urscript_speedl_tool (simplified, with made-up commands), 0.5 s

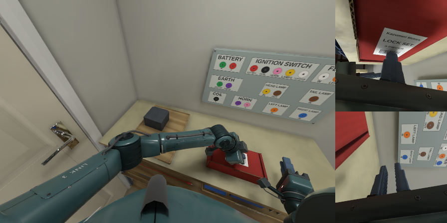R 453 443 201, 50 9 86, -14 -97 18, 16. L 319 471 243, 69 72 3, 17 -20 96, 0. Base. Camera 554, 0 66 75, 100 0 0

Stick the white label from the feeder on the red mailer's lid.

right: speedl(in_tool([0.001, -0.001, 0.000, 0.00, 0.00, 0.00]), a=5)
right: rq_move(138)
left: speedl(in_tool([0.022, 0.048, -0.179, 0.01, 0.01, -0.01]), a=5)
left: rq_move(138)
set_base([0.000, 0.000, 0.000])
